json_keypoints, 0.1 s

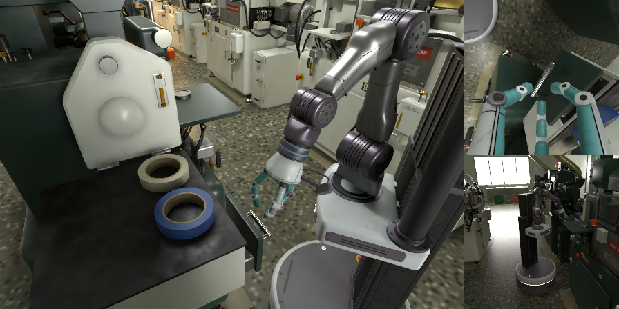R 245 259 857, 24 33 -91, 59 69 41, 29, tips 0 -22 123, 19 11 123, -18 10 123. Camera 148 678 1287, 32 -76 -57, -93 -38 -2
{"arm": {"points": [215.9, 218.7, 966.7, 230.2, 241.4, 847.2, 259.3, 275.6, 867.3], "thumb": [0.0, -21.7, 123.2], "index": [18.6, 10.7, 122.9], "middle": [-18.0, 10.4, 122.8]}}

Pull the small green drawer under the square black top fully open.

{"arm": {"points": [223.2, 230.7, 947.8, 237.7, 253.2, 828.2, 267.1, 287.7, 848.6], "thumb": [0.0, -21.8, 123.2], "index": [18.8, 11.0, 123.0], "middle": [-18.4, 10.3, 122.9]}}
